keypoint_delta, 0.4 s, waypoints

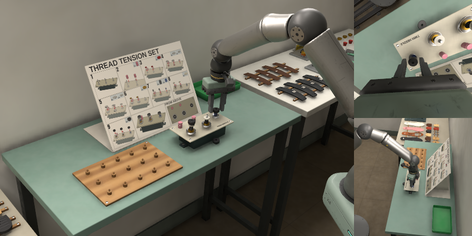R 175 745 1361, 0 100 0, -93 0 -37, 34. Base. Camera 1685, 2 50 86, 100 -4 0

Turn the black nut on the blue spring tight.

R500500500462501533537501467 B500500500
